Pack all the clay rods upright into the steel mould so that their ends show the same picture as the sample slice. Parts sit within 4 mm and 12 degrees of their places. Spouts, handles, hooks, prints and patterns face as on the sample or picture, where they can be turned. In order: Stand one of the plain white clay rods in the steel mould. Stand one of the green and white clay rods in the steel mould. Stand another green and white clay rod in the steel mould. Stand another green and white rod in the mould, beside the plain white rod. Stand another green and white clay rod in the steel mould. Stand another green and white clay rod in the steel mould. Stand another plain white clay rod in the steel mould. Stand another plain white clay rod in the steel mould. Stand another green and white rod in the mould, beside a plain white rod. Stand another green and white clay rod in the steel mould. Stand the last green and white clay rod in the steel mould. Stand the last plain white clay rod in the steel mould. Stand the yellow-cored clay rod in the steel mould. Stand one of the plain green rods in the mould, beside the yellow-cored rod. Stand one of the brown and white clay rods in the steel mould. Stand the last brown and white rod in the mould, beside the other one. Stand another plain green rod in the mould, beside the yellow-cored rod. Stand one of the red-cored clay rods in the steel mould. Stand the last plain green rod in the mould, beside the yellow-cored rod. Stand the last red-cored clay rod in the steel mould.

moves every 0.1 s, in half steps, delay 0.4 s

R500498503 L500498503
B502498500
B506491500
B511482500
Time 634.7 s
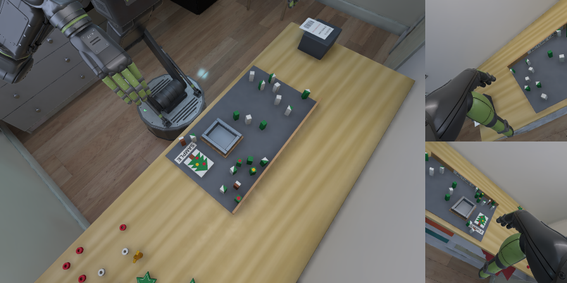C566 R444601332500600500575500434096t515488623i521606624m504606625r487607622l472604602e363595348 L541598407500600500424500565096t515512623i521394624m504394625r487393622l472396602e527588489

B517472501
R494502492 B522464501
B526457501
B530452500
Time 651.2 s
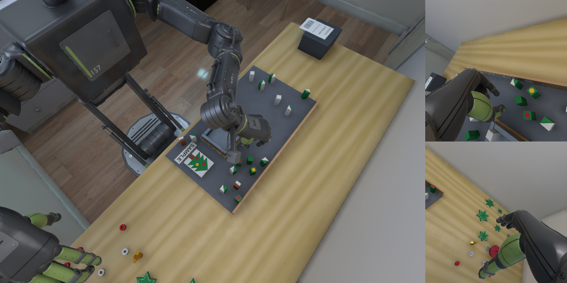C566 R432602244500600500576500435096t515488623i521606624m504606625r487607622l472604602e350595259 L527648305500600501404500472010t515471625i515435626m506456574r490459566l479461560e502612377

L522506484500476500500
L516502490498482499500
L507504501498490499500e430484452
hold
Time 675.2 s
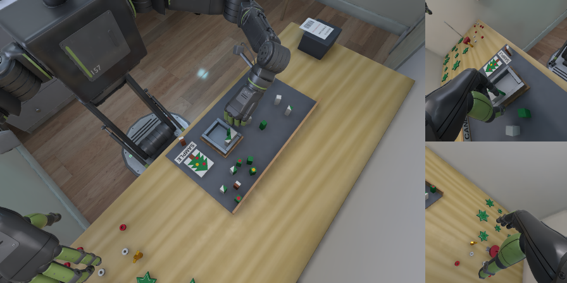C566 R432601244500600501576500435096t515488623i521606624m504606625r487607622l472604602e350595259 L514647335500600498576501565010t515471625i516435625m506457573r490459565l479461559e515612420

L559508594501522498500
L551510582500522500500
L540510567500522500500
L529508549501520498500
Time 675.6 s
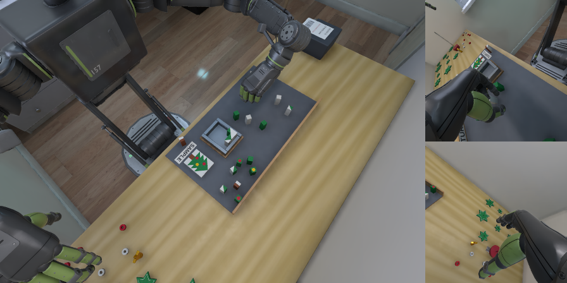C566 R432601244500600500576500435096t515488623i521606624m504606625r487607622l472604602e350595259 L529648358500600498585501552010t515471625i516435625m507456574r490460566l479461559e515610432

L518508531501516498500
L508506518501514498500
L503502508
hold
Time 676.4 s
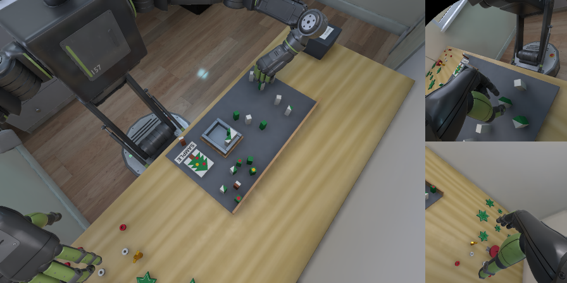C566 R432601244500600500576500435096t515488623i521606624m504606625r487607622l472604602e350595259 L540652375500600498595501532010t515471625i516435625m507456574r490460566l479461559e515610434

L497498500
hold
L497500500
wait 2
L497504500500498500500
L497510500500496500500
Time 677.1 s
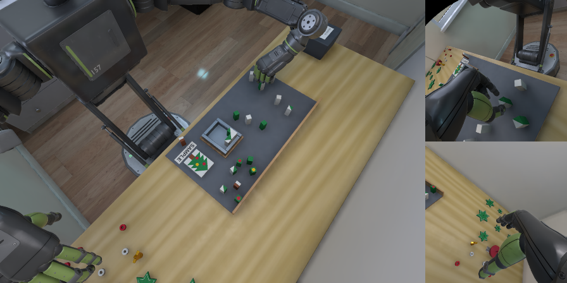C566 R432601244500600500576500435096t515488623i521606624m504606625r487607622l472604602e350595259 L539652375500600498595500532010t515471625i516435625m507456574r490460566l479461559e515610434

L499512502
L499510502500498500500
L499506502
hold
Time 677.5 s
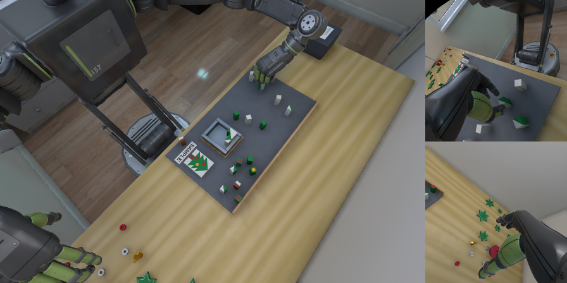C566 R432601244500600500576500435096t515488623i521606624m504606625r487607622l472604602e350595259 L539653374500600499594500533010t515471625i516435625m507456574r490460566l479461559e514611434

hold
hold
L499500502t500494499i500504500
L500502500
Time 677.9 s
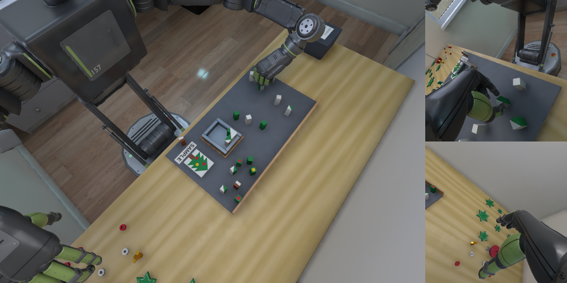C566 R432601244500600500576500435096t515488623i521606624m504606625r487607622l472604602e350595259 L539655374500600499594501534010t515471625i516435625m507456574r490460566l479461559e514612434

Lt500494500i500504500
Lt499499500i500504500
L499496502t500498499i500503499m500500499
L499492502t500497499m500500497r500499498l500500498
L499486502500496500500t501494499i501504499r500500497
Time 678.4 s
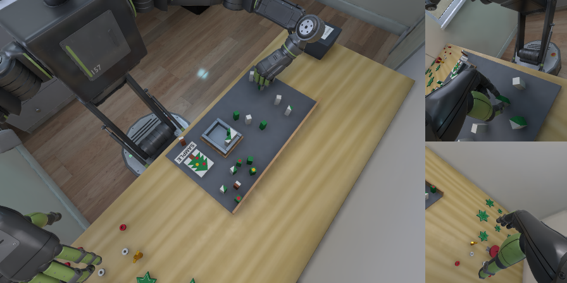C566 R432601244500600500576500435096t515488623i521606624m504606625r487607622l472604602e350595259 L539656374500600499594501534004t515467624i515438625m507456574r490460566l479461559e514612434

L496480499500494500500m500500497l500500497
L489468491500490500500m500500497r499500497e500486506
L482458479500486500500i500505499l500499498e500484506
L466456460500482500500e503486500
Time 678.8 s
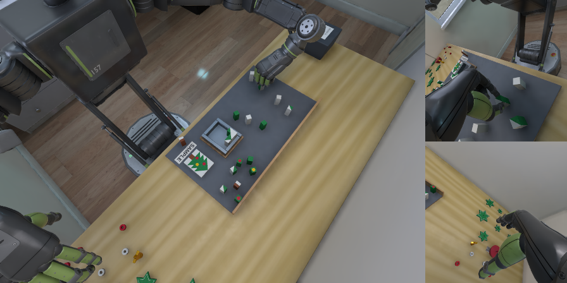C566 R432601244500600500576500435096t515488623i521606624m504606625r487607622l472604602e350595259 L540654374500600499594501535004t515467624i515439625m507456572r491460564l479461558e514611434

L452462442500482500500
L446466431500484500500
L444472427500484500500
L444480427499484502500
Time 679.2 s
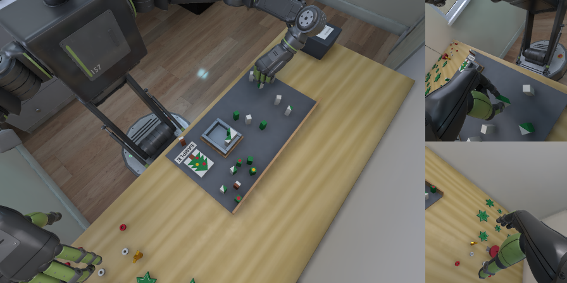C566 R432601244500600500576500435096t515488623i521606624m504606625r487607622l472604602e350596259 L534646368500600499589500546003t515466625i515439626m507456569r490460561l478460555e515608435

L444484430497484500500
L444486430498484499500e503494469
L443490429500484500500
L443494429499484502500
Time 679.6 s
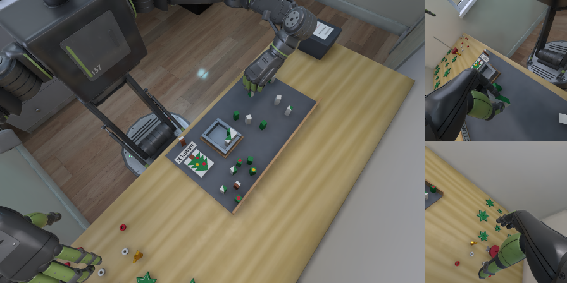C566 R432601244500600500576500435096t515488623i521606624m504606625r487607622l472604602e351596259 L522641352500600499583500556003t515466625i515439626m507456569r490460561l478460555e515608430

L444498430497484500500
L454502444497482500500
L463504457497484500500
L478508476499486502500
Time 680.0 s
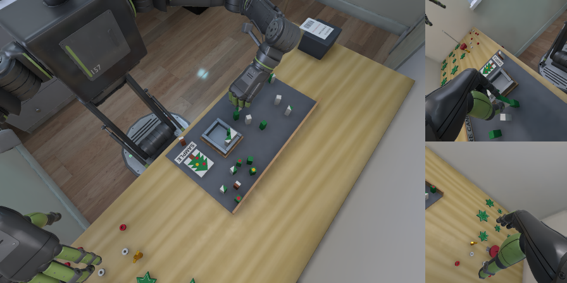C566 R432601244500600500576500435096t515488623i521606624m504606625r487607622l472604602e350595259 L510639336500600499575500566003t515466625i515439626m507456569r490460561l478460555e516608422

L489508491500488500500
L496504499
L499500502
hold
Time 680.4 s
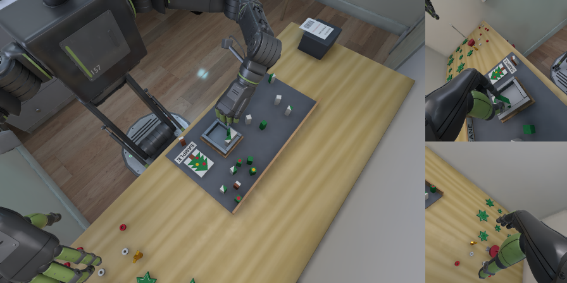C566 R432602244500600500576500435096t515488623i521606624m504606625r487607622l472604602e350595259 L504641328500600499568501573003t515466625i515439626m507456569r490460561l478460555e516609417

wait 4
L502498504
hold
hold
hold
L499500502499500502500
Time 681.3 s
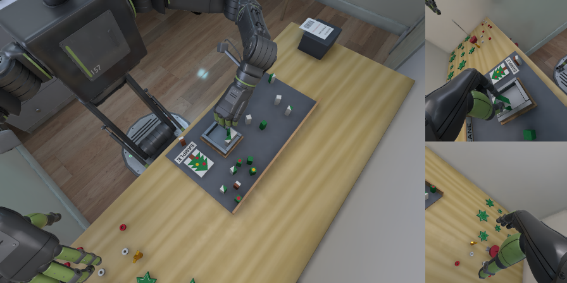C566 R432601244500600500576500435096t515488623i521606624m504606625r487607622l472604602e350595259 L503641327500600499566501575003t515466625i515439626m507456569r490460561l478460555e516610417

L499502502497502503500
L499510502e500502500
L500516503e500502500
L502522501e499508502
L502528501
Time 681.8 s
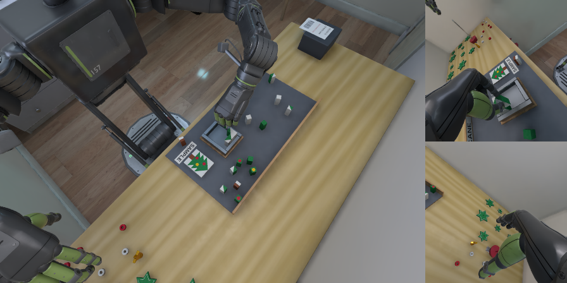C566 R432601244500600500576500435096t515488623i521606624m504606625r487607622l472604602e350595259 L503642327500600498566502575003t515466625i515439626m507456569r490460561l478460555e516610417

L502530501
L503530503
L503526503
L502518501
